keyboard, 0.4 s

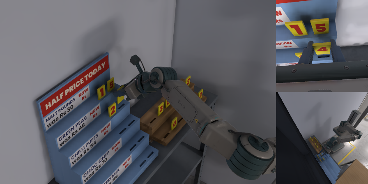R -60 835 982, -63 62 46, 59 0 81, 35. Camera 1121, 0 65 76, 100 0 0

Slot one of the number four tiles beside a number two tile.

> d2 f18 s2 x10
